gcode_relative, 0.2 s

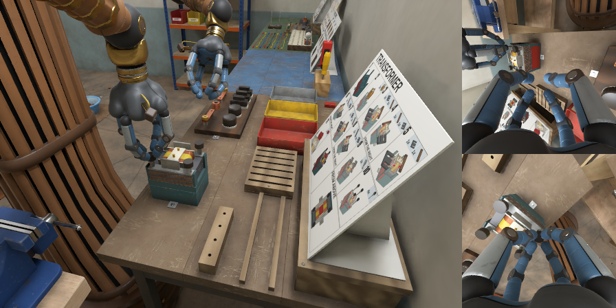R 415 -110 161, 1 0 -100, -100 -4 -1, 18, tips 0 -19 179, 19 0 179, 0 19 179, -19 0 179. L 442 173 205, 6 -70 -71, -75 44 -50, 35, tips 0 28 179, 27 0 179, 0 -28 179, -28 0 178. Base. Camera 788 -573 542, -27 77 -58, 95 32 0

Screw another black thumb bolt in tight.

T1 G91 G1 X0.3 Y0.0 Z-3.1 A0.1 B0.2 C1.5 S0.4
T1 M100 (thumb) 0.0 2.2 -1.4
T1 M100 (index) -3.7 0.0 -1.9
T1 M100 (middle) 0.0 -3.2 -1.9
T1 M100 (ring) 3.8 0.0 -1.9
T2 G91 G1 X0.0 Y0.0 Z0.0 A0.0 B0.0 C0.0 S36.0
